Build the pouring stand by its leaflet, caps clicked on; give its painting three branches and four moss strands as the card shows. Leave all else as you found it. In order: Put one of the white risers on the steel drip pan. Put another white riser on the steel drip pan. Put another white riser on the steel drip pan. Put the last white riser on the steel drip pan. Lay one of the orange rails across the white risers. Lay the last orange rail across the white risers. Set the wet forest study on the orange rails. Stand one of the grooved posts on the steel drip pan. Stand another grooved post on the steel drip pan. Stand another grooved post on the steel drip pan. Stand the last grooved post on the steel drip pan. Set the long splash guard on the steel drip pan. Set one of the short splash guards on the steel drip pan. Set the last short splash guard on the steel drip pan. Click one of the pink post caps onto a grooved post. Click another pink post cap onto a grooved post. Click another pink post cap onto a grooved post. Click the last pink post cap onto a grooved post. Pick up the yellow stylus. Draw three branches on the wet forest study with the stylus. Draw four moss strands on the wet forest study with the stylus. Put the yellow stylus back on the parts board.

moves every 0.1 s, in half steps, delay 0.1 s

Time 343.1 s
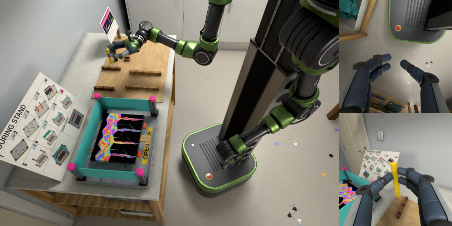C555 R422672463410504457456493590006t500487645i512511646m488511645e541675465 L572771354496600498592505538020t500519645i512482646m488482646e624667377

R472496625494534500500t500529484
R472498625494534500500
R473500626493532499500
R473504626493532499500
R472508625494534500500
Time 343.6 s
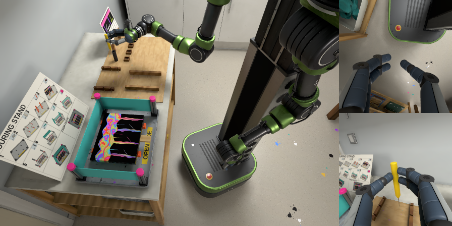C555 R415671492402503480479498598006t500487645i512511646m488511645e536675470 L572771354496600498592505538020t500519645i512482646m488482646e624667377

R473520621494534500500
R475530612496532502500
R481546593497526500500
R487556566497518500500
R494554537
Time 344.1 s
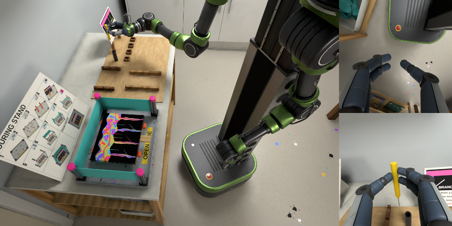C555 R408678520400502504504502600006t500487645i512511646m488511645e528673478 L572770354496600498592505538020t500519645i512482646m488482646e624667377

R497544516500506500500
R500532503
R503524497
R503514497
hold
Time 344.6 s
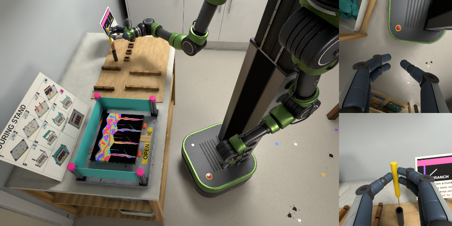C555 R408687523400502507507502600006t500487645i512511646m488511645e527673479 L572771354496600498592505538020t500519645i512482646m488482646e624667377

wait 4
R503498497
hold
hold
hold
R501500496
R501506496
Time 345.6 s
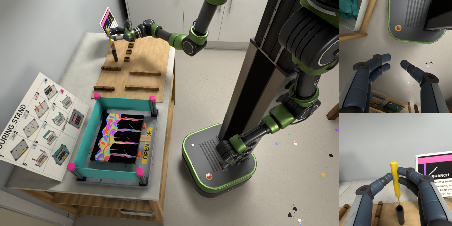C555 R408687523400502507507502600006t500487645i512511646m488511645e527673479 L572771354496600498592505538020t500519645i512482646m488482646e624667377

R501520496
R503534497
R501546499
R501552499
R501548499
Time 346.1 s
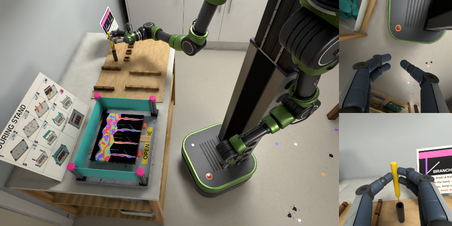C555 R408694522400502507507502600006t500487645i512511646m488511645e526672480 L572771354496600498592505538020t500519645i512482646m488482646e624667377

R501542499
R503536500
R503532500
R503530500
R501528499
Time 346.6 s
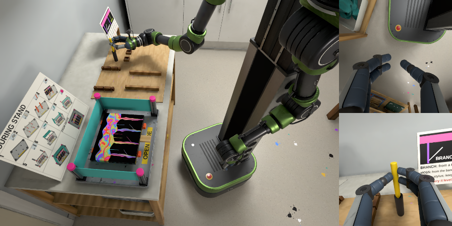C555 R408703522400502507507502600006t500487645i512511646m488511645e524671482 L572771354496600498592505538020t500519645i512482646m488482646e624667377

R501528499
R501526499
R501518499
hold
Rt500529483i500475487
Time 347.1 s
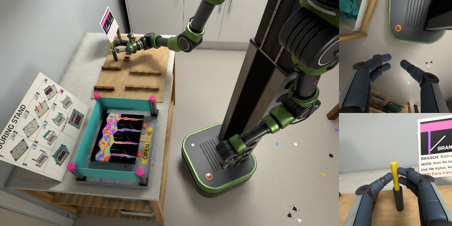C555 R408709522400502507507502600006t500487645i512511646m488511645e522670484 L572770354496600498592505538020t500519645i512482646m488482646e624667377

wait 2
Rt500516493i500487494m500486494
Rt500499500i500499500m500499500
Rt500498500i500501500m500501500
Rt500497500i500502500m500503500
Rt500497500i500504500m500504500
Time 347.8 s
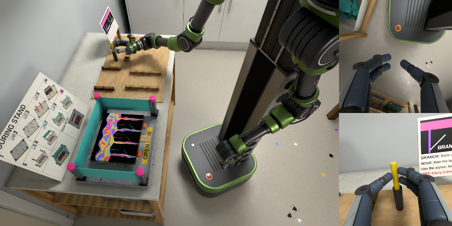C555 R408709522400502507508502600010t500485645i512512646m488513646e522670484 L572770354496600498592505538020t500519645i512482646m488482646e624667377

Rt500493500i500509500m500508500
Rt500489500i500512500m500511500
Rt500491500
hold
hold
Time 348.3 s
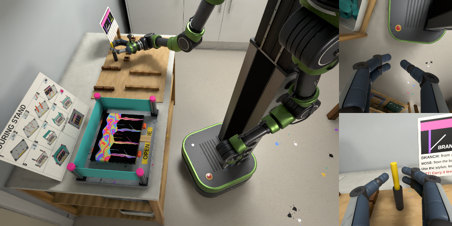C555 R408709522400502507507502600031t500475645i512523646m488523646e522670484 L572771354496600498592505538020t500519645i512482646m488482646e624667377

Rm500501501
hold
R511496499
R530494497
R552488496
R572480492
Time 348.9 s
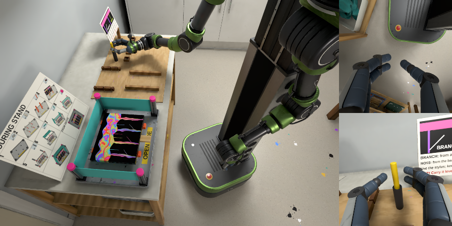C555 R409709522400502507507502600035t500473645i512526646m488526647e523671483 L572771354496600498592505538020t500519645i512482646m488482646e624667377

R582468492
R583454491
R579444493
R572442494
R561448495
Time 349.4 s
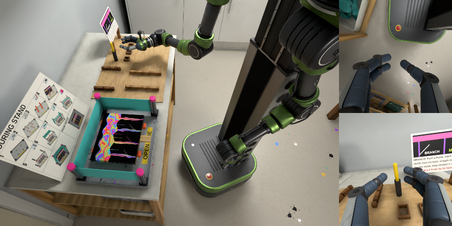C555 R426702521400502507508502600035t500473645i512526646m488526647e537675472 L572771354496600498592505538020t500519645i512482646m488482646e624667377

R547458496
R530472497
R515486498
hold
hold
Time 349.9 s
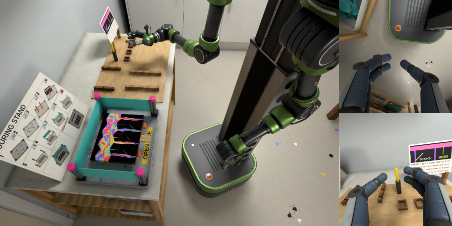C555 R435693520400502508508502600035t500473645i512526646m488526647e543676466 L572771354496600498592505538020t500519645i512482646m488482646e624667377

hold
hold
hold
R500500500
hold
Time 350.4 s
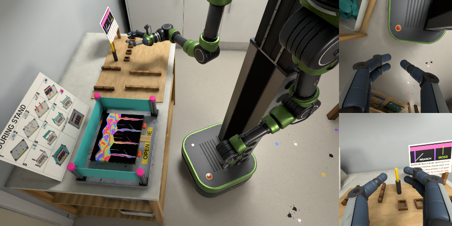C555 R435693520400502507507502600035t500473645i512526646m488526647e543676466 L572771354496600498592505538020t500519645i512482646m488482646e624667377

hold
hold
hold
hold
hold
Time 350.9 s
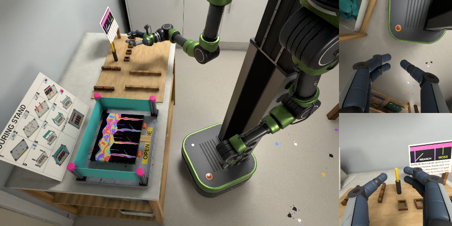C555 R435694520400502507507502600035t500473645i512526646m488526647e542676466 L572771354496600498592505538020t500519645i512482646m488482646e624667377

done
